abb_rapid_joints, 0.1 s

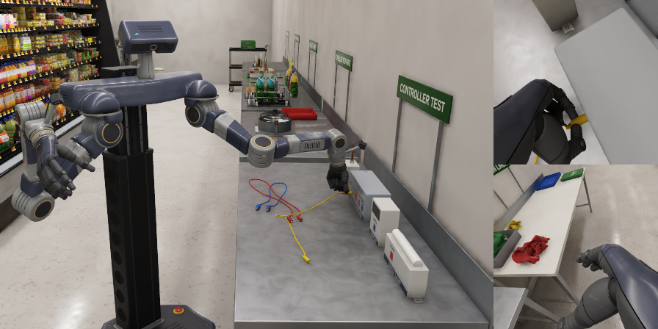R joints 89 57 -24 114 71 -102 64, 381 -446 317, 58 52 -63, 59 -80 -10, 96, tips 15 -12 123, 21 106 124, 4 106 125, -13 107 122, -28 104 102. L joints 9 71 74 56 -75 -79 79, 517 562 35, 44 -15 -89, 63 -65 42, 0, tips 17 -35 106, 19 -56 108, 6 -45 63, -10 -43 55, -22 -42 50. Torso joints 568. Base. Camera 1449 -968 706, -66 69 -30, 72 70 1
T_ROB_R: MoveAbsJ [89.0,56.6,-23.7,113.9,70.7,-101.9,64.1], vmax, fine, tool0;
T_ROB_R: g_MoveTo 96.0;
T_ROB_R: Set_thumb [14.9,-12.0,123.1];
T_ROB_R: Set_index [21.1,105.6,124.2];
T_ROB_R: Set_middle [3.9,106.3,125.3];
T_ROB_R: Set_ring [-12.6,106.7,121.6];
T_ROB_R: Set_little [-28.2,104.3,102.2];
T_ROB_L: MoveAbsJ [9.3,71.3,74.4,55.6,-74.8,-78.6,79.4], vmax, fine, tool0;
T_ROB_L: g_MoveTo 0.2;
T_ROB_L: Set_thumb [16.9,-35.4,105.7];
T_ROB_L: Set_index [18.8,-55.9,107.9];
T_ROB_L: Set_middle [6.2,-45.4,62.7];
T_ROB_L: Set_ring [-9.9,-42.9,55.4];
T_ROB_L: Set_little [-21.9,-42.3,50.5];
Set_torso [567.6];
Set_base [0.0,0.0,0.0];

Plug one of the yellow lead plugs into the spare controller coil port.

T_ROB_R: MoveAbsJ [88.8,56.6,-23.8,113.9,70.5,-101.9,64.3], vmax, fine, tool0;
T_ROB_L: MoveAbsJ [10.6,71.9,73.8,52.6,-75.2,-78.2,80.8], vmax, fine, tool0;
T_ROB_L: g_MoveTo 0.0;
T_ROB_L: Set_thumb [19.4,-54.9,94.7];
T_ROB_L: Set_index [23.3,-35.9,92.4];
T_ROB_L: Set_middle [6.3,-45.5,62.8];
T_ROB_L: Set_ring [-10.0,-42.8,55.1];
T_ROB_L: Set_little [-21.5,-41.8,50.2];
